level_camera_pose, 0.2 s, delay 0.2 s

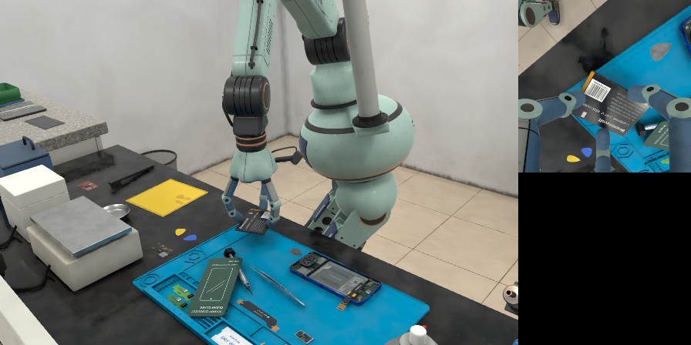R -40 499 884, 0 100 0, -36 0 -93, 58, tips 0 -33 145, 35 18 146, -34 17 146. Camera 557, -3 42 91, 100 7 0
R490625471500600500464500407058t500500500i500500500m500500500

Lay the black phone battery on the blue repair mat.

R493626463500600500439500420043t500506498i485494496m514494496
